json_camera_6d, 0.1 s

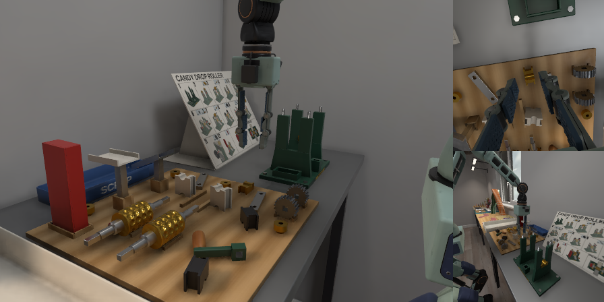R 62 -31 750, -2 96 27, 92 12 -38, 37. Base. Camera 312, 3 -96 -28
{"arm": {"position": [0.062, -0.031, 0.750], "rotation": [0.399, -0.245, 0.884, 0.917, 0.124, -0.380], "gripper": 0.037}, "base": [0.000, 0.000, 0.000]}

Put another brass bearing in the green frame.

{"arm": {"position": [0.055, 0.002, 0.751], "rotation": [0.447, -0.229, 0.865, 0.894, 0.146, -0.423], "gripper": 0.037}, "base": [0.000, 0.000, 0.000]}
